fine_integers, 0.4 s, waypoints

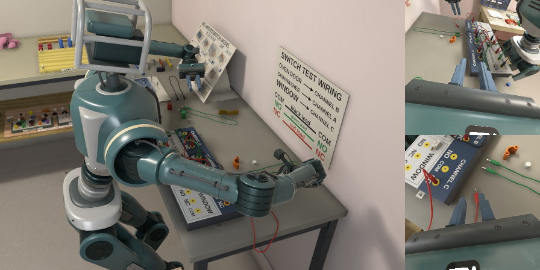R 439 -217 901, -37 60 -71, 78 62 12, 27. L 402 332 997, -17 -92 -35, -98 18 0, 27. Base. Camera -98 -1016 1750, 31 76 -57, 93 -35 3
43909,-21735,90081,-10051,-22153,-5676,2656,40152,33195,99724,13117,-15726,9074,2654,0,0,0

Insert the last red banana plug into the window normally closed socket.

45091,-21582,87557,-11562,-21197,-4677,2656,40132,33219,99664,13118,-15719,9068,2654,-1,2,0
